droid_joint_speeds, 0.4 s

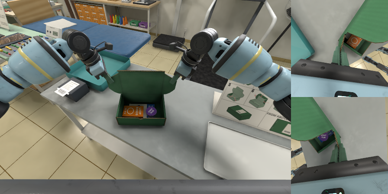R joints 100 32 -70 84 83 -83 -16, 592 -130 190, 14 30 -94, 91 -42 0, 2. L joints 99 36 -69 83 86 -83 -25, 599 168 186, 13 -32 -94, -93 -36 -1, 2. Torso joints 444. Base. Head 0 49. Camera 169 0 554, 66 0 -75, 0 -100 0

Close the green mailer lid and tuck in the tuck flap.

[0.00, -0.01, -0.14, 0.58, -0.65, -0.08, 2.05, 1.00, -0.07, 0.07, -0.07, 0.69, -0.68, 0.01, 2.07, 1.00, 0.001, 0.000, 0.000, 0.000, 0.00, 0.00]
